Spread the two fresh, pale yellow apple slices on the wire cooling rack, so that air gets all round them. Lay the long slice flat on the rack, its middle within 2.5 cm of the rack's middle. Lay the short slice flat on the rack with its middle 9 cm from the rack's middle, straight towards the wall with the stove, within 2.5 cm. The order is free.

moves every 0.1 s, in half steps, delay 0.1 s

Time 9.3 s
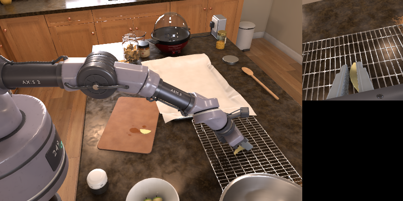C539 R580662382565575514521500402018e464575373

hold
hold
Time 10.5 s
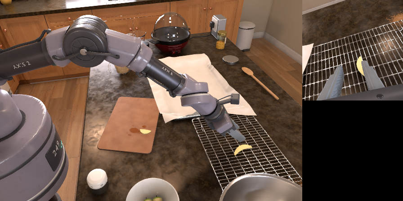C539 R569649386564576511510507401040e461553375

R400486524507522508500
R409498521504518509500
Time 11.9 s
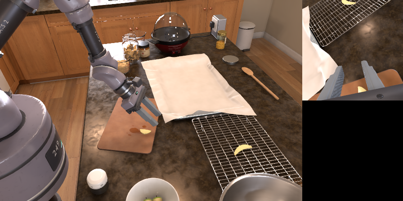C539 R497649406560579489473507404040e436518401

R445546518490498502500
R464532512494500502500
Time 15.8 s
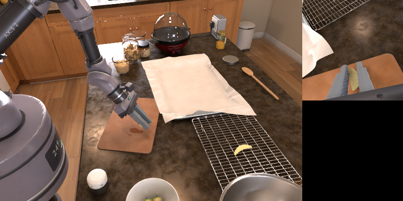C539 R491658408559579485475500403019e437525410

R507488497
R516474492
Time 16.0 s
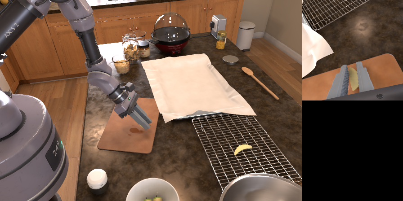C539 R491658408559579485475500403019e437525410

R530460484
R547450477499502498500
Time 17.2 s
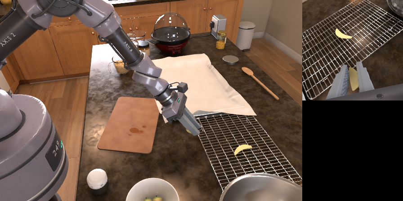C539 R537646385560578481470500405019e449529388

R570546466
R558556473499502496497
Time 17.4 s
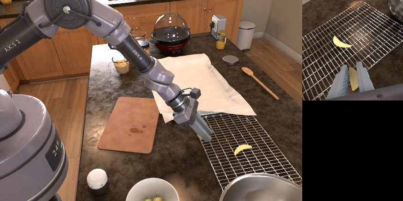C539 R546649380560577480469500405019e454536385

R540552482499502496496
R524540490499500498508
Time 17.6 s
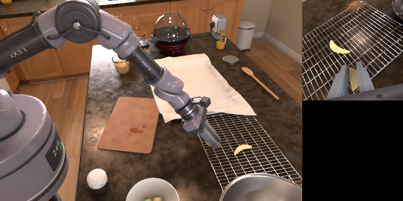C539 R552655377560577479468500405019e458544384

R511526496
R504516499
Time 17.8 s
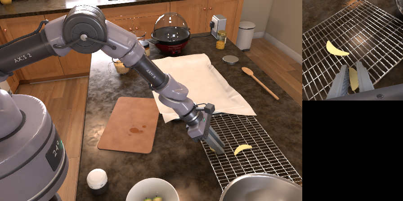C539 R555660376561577479468500405019e460549383

R501508502
R499504503500500500516
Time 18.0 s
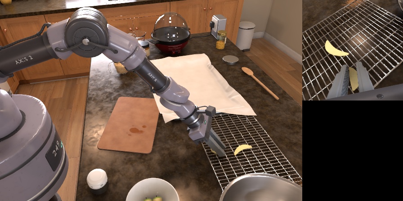C539 R556661375561576479468500405018e460551383

hold
hold
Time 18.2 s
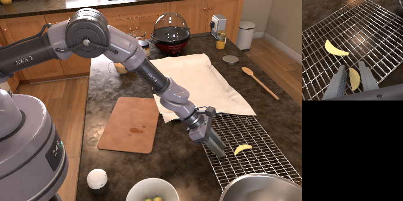C539 R556662376561576479468500405035e460551383

hold
hold
hold
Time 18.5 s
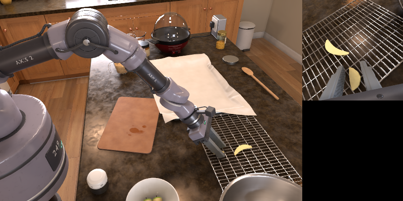C539 R556662376561576479468500405034e460551383

R496490500
R492476501500500500506
R483456507
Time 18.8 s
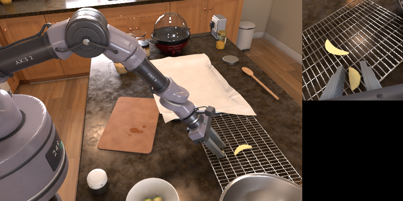C539 R555661376561576479468500405034e460550383

R471440509500500500520
R459432512
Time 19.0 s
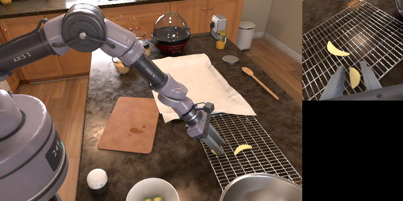C539 R554656377561576479468500405034e458546383

R452430515501500502524
R451434517
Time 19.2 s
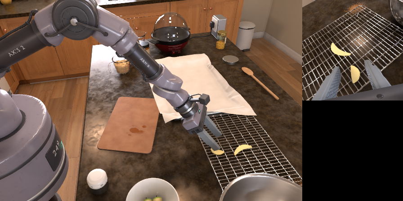C539 R549649378562576480468500405054e455537384

R455442516501502502504
R465458510
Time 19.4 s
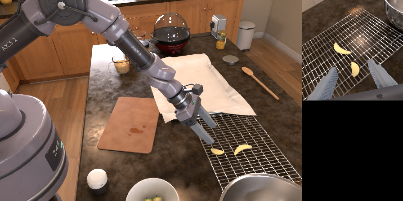C539 R544641380562576480469500405066e450529385

R479476506
R490490502498500501500
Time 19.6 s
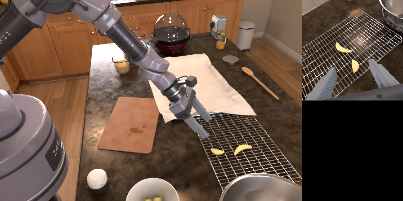C539 R540636381562576480468501405070e446524385

R498498501
hold
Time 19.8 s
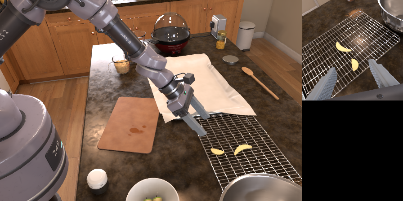C539 R539634381561576479468500405070e445523385

hold
hold
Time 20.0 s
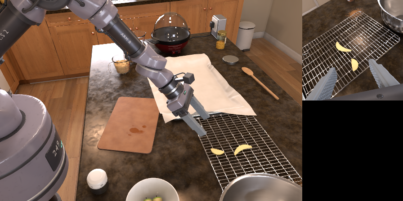C539 R539634381561576479468500405070e445523385

hold
hold
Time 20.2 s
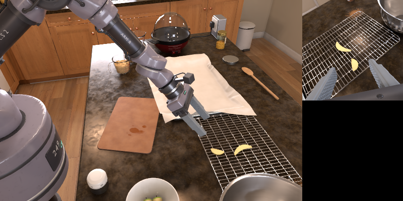C539 R539634381561576479468500405070e445523385

hold
hold
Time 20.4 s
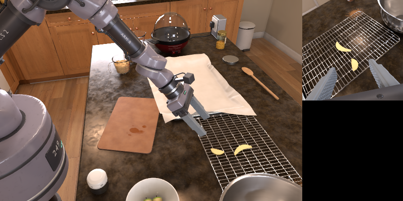C539 R539634381561576479468500405070e445523385

hold
hold
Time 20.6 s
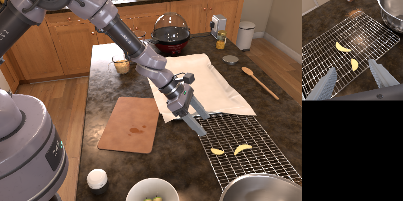C539 R539634381561576479468500405070e445523385

hold
hold
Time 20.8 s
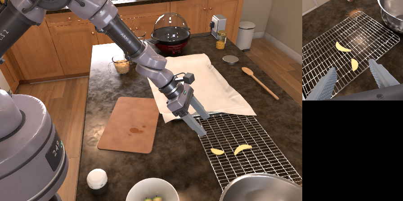C539 R539634381561576479468500405070e445523385

done
